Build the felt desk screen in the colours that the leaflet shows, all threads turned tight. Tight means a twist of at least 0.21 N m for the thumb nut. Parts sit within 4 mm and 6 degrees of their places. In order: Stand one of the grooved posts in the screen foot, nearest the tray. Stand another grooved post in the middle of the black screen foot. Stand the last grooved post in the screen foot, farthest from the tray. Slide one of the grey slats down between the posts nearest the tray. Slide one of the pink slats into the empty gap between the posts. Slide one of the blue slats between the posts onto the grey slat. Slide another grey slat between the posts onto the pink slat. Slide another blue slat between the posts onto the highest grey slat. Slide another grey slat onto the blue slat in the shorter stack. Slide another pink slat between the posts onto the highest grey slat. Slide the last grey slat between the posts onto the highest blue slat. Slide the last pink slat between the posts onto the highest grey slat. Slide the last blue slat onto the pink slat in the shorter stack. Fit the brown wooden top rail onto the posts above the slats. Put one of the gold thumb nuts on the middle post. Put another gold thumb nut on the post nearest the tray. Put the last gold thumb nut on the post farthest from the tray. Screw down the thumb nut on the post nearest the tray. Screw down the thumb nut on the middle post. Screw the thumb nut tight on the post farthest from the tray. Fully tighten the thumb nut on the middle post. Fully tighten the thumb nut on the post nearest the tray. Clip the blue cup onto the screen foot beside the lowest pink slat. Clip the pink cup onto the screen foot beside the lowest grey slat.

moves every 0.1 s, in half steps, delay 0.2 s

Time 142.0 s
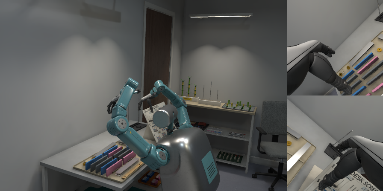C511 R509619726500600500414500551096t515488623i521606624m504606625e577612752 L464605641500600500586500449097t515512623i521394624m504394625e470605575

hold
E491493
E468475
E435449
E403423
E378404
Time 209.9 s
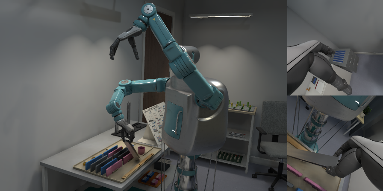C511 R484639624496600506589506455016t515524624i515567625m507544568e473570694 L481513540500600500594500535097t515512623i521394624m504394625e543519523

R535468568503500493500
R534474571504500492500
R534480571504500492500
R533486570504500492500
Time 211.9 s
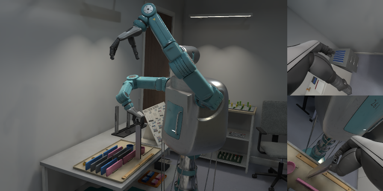C511 R497630651504599510590501455003t515534623i516559624m507545564e484566721 L481513540500600500594500535097t515512623i521394624m504394625e543519523

hold
R500496500i505472487
R500484500
R500468500
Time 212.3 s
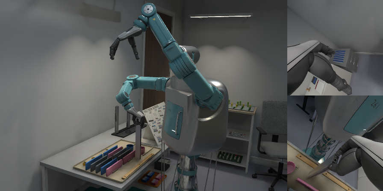C511 R497630651504599510590501455003t515534623i516560625m507545563e484566721 L481513540500600500594500535097t515512623i521394624m504394625e543519523

R500444500e502472503
R502428499
R505432497
R513450494
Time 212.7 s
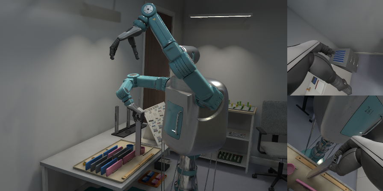C511 R497617651504599510589501455003t515534623i517559625m507545563e484561722 L481513540500600500594500535097t515512623i521394624m504394625e543519523

R531472486
R548490474t504526489
R548498474
R535500481
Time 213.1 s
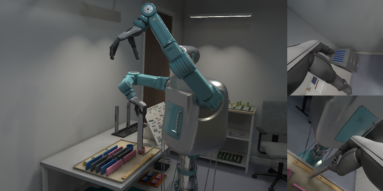C511 R504612647504599510590501455003t515534623i517559625m507545563e483559720 L481513540500600500594500535097t515512623i521394624m504394625e543519523

R520500491
hold
R500498500
hold
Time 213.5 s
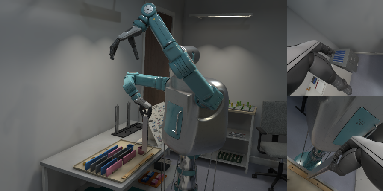C511 R508613645504599510590501455003t515534623i517559625m507545563e482559718 L481513540500600500594500535097t515512623i521394624m504394625e543519523

B499499500
B495495499
B488488496
B479479494
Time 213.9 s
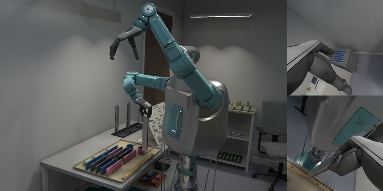C511 R508612646504599510589501455003t515534623i517559625m507545563e483559719 L481513540500600500594500535097t515512623i521394624m504394625e544519524

B471471491
B464465489
B459460488
B456457488
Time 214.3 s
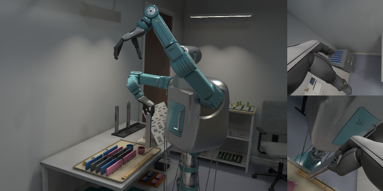C511 R516612663505599510588501453003t515534623i517559625m507545563e492559737 L486513559500600500594500533097t515512623i521394624m504394625e548519540

B456456487
B456457487
B459460488
B463464490
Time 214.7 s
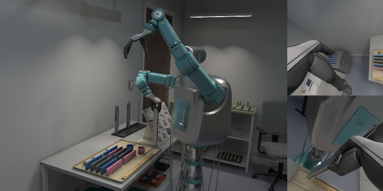C511 R530612691505599510586500450003t515534623i517559625m507545563e509559765 L495513588500600500596500529097t515512623i521394624m504394625e557519566

B469470491
Rt505526489 B476477493
B485484495
B493493498
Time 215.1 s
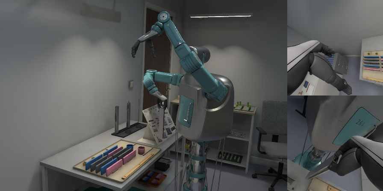C511 R540612710505599509585501447003t515534623i517559625m507545563e521559785 L503513608500600500596500526097t515512623i521394624m504394625e563519585

B496495499
B492489497
B483479494
B475470492
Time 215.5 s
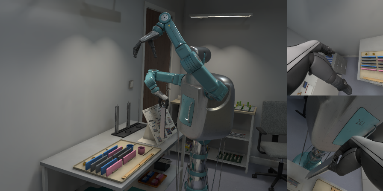C511 R542612715506599510584501446003t516534623i517559625m507545563e524559790 L504514613501600501597499525097t515512623i521394624m504394625e565519590

B468462490
B464457489
B461453488
B460452488
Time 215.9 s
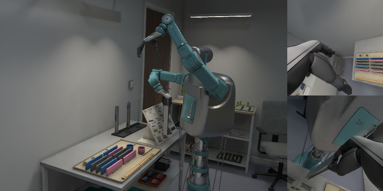C511 R552612735506599509583501444003t516534623i517559625m507545563e536559811 L511513635500600500597500523097t515512623i521394624m504394625e571519610

B460452488
B461454488
B465458489
B470464490
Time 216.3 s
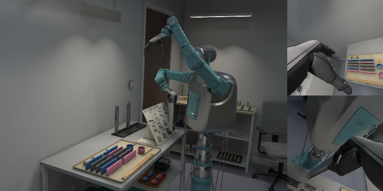C511 R566612763506599509581500441003t516534623i517559625m507545563e552559839 L521513664500600500598500519097t515512623i521394624m504394625e580519636

B476471492
B483480495
B491489497
hold
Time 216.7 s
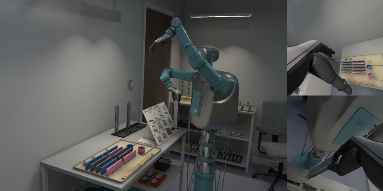C511 R575613780506599509579500439003t516534623i517559625m507545563e564559856 L528513682500600500599500517097t515512623i521394624m504394625e586519653

hold
hold
hold
hold
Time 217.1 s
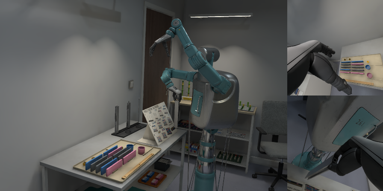C511 R575613780506599509579501439003t516534623i517559625m507545563e564559857 L528513682500600500599500517097t515512623i521394624m504394625e586519653

hold
hold
R493486499500508500500
R483470500500518500500
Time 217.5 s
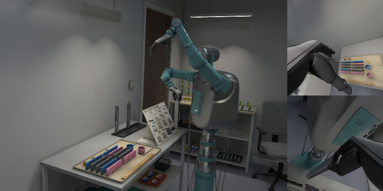C511 R575612780506599509579501438003t516534623i517559625m507545563e564559857 L528513682500600500599500516097t515512623i521394624m504394625e586519654

R467446499501534501500
R456428496501548501500
R446412495501556501500
R442406496503562500500
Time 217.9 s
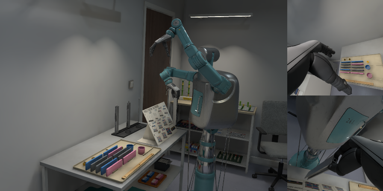C511 R568600780508599507559501419003t516534623i517559625m507545563e568555860 L528513682500600500599500516097t515512623i521394624m504394625e586519654

R439406499501564501500e524462512
R438410503501566501500e524464512
R435416509501566501500e520470508
R435424512501566501500e517472505
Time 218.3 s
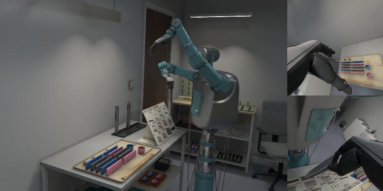C511 R555580780510599504515503401003t516534623i517559625m507545563e573548863 L528513682500600500599500516097t515512623i521394624m504394625e586519654

R434430516501566501500e514474503
R432436520501566501500e511474500
R431444528503564500500
R430452532504564501500
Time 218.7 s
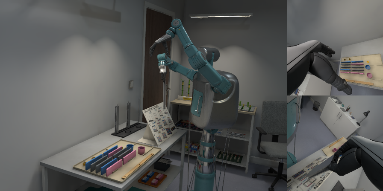C511 R542567783511599501472503404003t517534623i517558625m507545563e576542864 L528513682500600500599500516097t515512623i521394624m504394625e586519654

R428458536503566503500
R428462539503566503500
R428470545503566503500t505526489i505472486
R426476547503566503500e501476490
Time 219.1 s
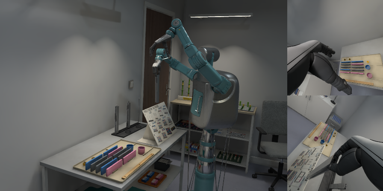C511 R525557792509600497427505432003t517534623i517558625m507545563e577538863 L528513682500600500599500516097t515512623i521394624m504394625e586519653

R424482552503566503500
R426484553503566503500
R430486554503566503500
R434488556503566503500
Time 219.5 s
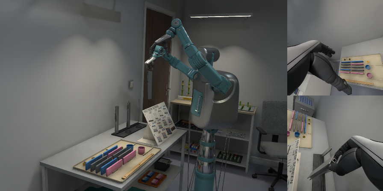C511 R511554801507600494405505469003t518533624i516558624m507545563e576534860 L528513682500600500599500516097t515512623i521394624m504394625e586519654

R443492559504564501500e490480479
R451496561504564501500t503527489e491480480
R461498563503566503500e491484483
R470502565503566503500e491486483
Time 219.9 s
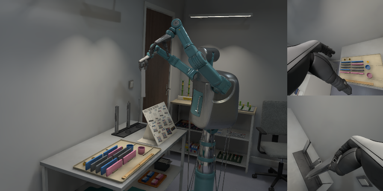C511 R498552814503600494401504516003t518533624i516558624m507545563e574530856 L528513682500600500599500516097t515512623i521394624m504394625e586519654

R478506568503566500500
R485508569503566500500
R494510572504566501500
R501514574504566501500
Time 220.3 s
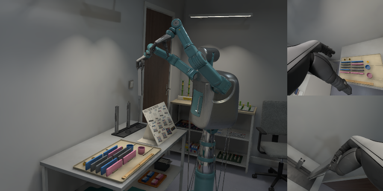C511 R493553828499600494421503561003t517533624i516558624m507545563e572528853 L528513682500600500599500516097t515512623i521394624m504394625e586519654

R505514575501566501500e493498493
R504514574501564501500e493498490
R504512568504558501500e491500489
R503516554503548500500e489504489
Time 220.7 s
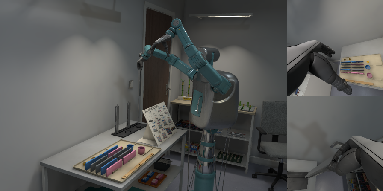C511 R493556846496600497463501593003t517533624i516558624m507545563e570528852 L528513682500600500599500516097t515512623i521394624m504394625e586519654

R503520534501530501500
R502524516500514500500
R500516506t502527489
hold
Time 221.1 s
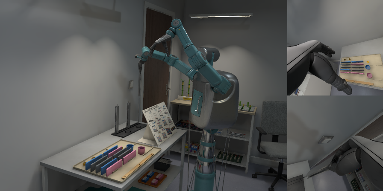C511 R494561853495600498482501598003t517533624i516558624m507545563e569530851 L528513682500600500599500516097t515512623i521394624m504394625e586519654

R500500500501500501500
hold
hold
R501502501
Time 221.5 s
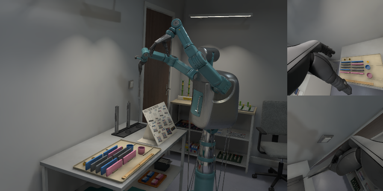C511 R494561853494600499483500598003t516533624i516558624m507545563e569530851 L528513682500600500599500516097t515512623i521394624m504394625e586519654

R500508503500498500500
R500512503
R501512501
R501512501
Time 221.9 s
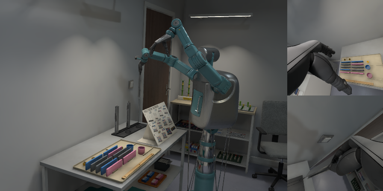C511 R494563853494600499482500598003t516533624i516558624m507545563e569531852 L528513682500600500599500516097t515512623i521394624m504394625e586519654

R501514499
R500520500
R499524501500500497500
hold
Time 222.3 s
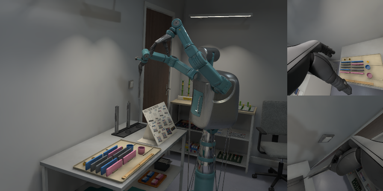C511 R494563853493600499482500598003t517533623i516558624m507545563e569532853 L529513682500600500599500516097t515512623i521394624m504394625e586519654

R499524504t502528488i505474487
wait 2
R499518504
R499510504
R497502503
R499494501
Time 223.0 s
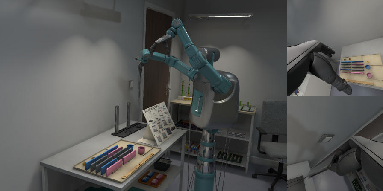C511 R494563853494600499482500598003t517534623i516558624m507545563e569532853 L528513682500600500599500516097t515512623i521394624m504394625e586519653

R500488500
R501482499
hold
hold
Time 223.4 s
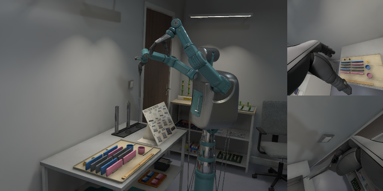C511 R494562853495600499482500598003t516533623i516558624m507545563e569531852 L528513682500600500599500516097t515512623i521394624m504394625e586519654

hold
R500498500499500501500
R500496500499502504500
R500496500500502506500
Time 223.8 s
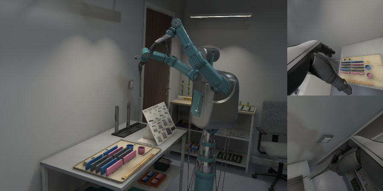C511 R494561853495600499482500598003t516533623i516558624m507545563e569531852 L528513682500600500599500516097t515512623i521394624m504394625e586519654

R500498500500502506500
hold
hold
R496502496
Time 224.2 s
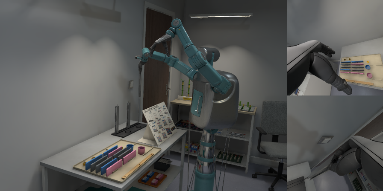C511 R494561853491600498483500599003t516533623i516558624m507545563e569531853 L528513682500600500599500516097t515512623i521394624m504394625e586519654

R491504494
R493508496
R499508499
R500510500
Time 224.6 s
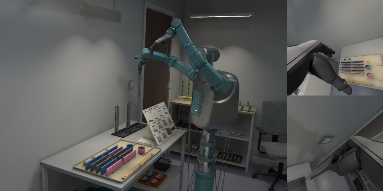C511 R492562853491600498483500599003t516534623i516558624m507545563e568531852 L528513682500600500599500516097t515512623i521394624m504394625e586519654

R501510501
R500510500
R500512500
R500518500
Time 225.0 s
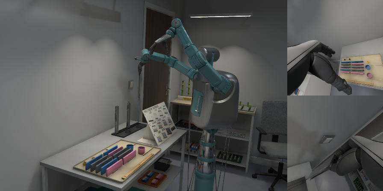C511 R492563853491600498483500599003t516534623i516558624m507545563e569532852 L528513682500600500599500516097t515512623i521394624m504394625e586519654

R501520501e504502504
R500522503e503502503
hold
hold
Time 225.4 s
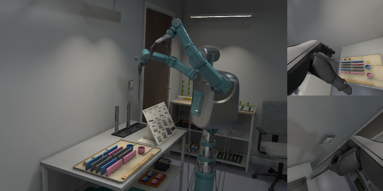C511 R493564852490599499483500599003t516534623i516558624m507545563e569532853 L529513682500600500599500516097t515512623i521394624m504394625e586519654

R497510503
R497500503
R499492501
R500484500
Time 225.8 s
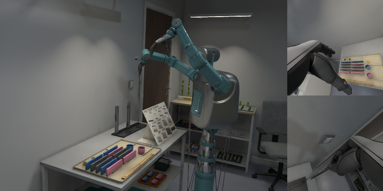C511 R493563852490600499483500599003t516533623i516558624m507545563e569532852 L528513682500600500599500516097t515512623i521394624m504394625e586519654

R501482499
hold
hold
hold
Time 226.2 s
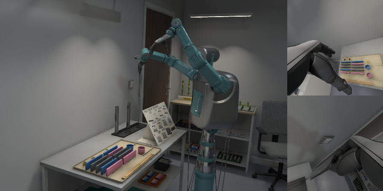C511 R493561853491600498483500599003t516533623i516558624m507545563e569531851 L528513682500600500599500516097t515512623i521394624m504394625e586519654

hold
R501504501
R500510503
R500512503
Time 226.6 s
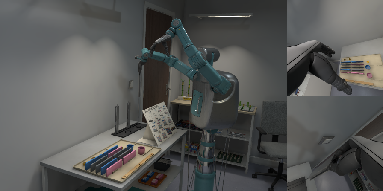C511 R492561853491600498483500599003t516533623i516558624m507545563e569531852 L528513682500600500599500516097t515512623i521394624m504394625e586519654

R501512501
R500512500
R500512500
R500510500
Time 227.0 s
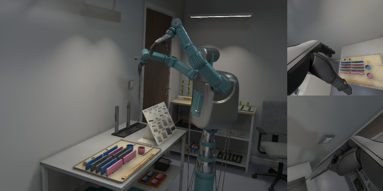C511 R493564853491600498483500599003t516533623i516558624m507545563e569532853 L528513682500600500599500516097t515512623i521394624m504394625e586519654

R500510500
hold
hold
hold
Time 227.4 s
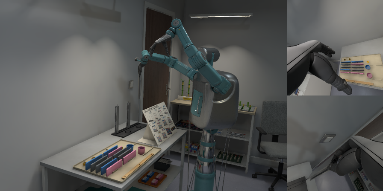C511 R492567853491600498483500599003t516533623i516558624m507545563e569533853 L528513682500600500599500516097t515512623i521394624m504394625e586519654

R506512500500502503500
R508528500500504503500
R507548501500512503500e502514510
R504562499499522501500e493516501
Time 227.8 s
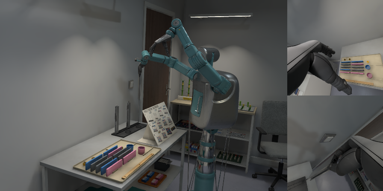C511 R493570853490599499484500599003t516534623i516558624m507545563e570535855 L528513682500600500599500516097t515512623i521394624m504394625e586519654

R501584499500532500500e480524492
R501600499500540500500e470534485
R500608500500544500500e466538478
R500610500500544500500e464540473
